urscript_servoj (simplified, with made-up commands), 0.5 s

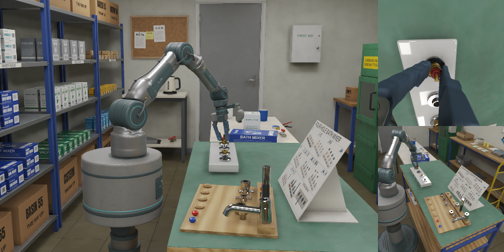R joints -52 46 84 -13 47 169, 461 494 79, 17 -5 -98, 93 -31 18, 23. Torso joints 175. Base. Camera 395 -1672 528, -6 98 -17, 100 6 0
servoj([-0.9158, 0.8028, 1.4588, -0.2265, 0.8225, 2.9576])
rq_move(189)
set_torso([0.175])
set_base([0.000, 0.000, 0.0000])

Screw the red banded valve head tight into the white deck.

servoj([-0.9132, 0.8026, 1.4572, -0.2249, 0.8245, 2.9459])
rq_move(143)
set_base([0.000, 0.000, 0.0005])
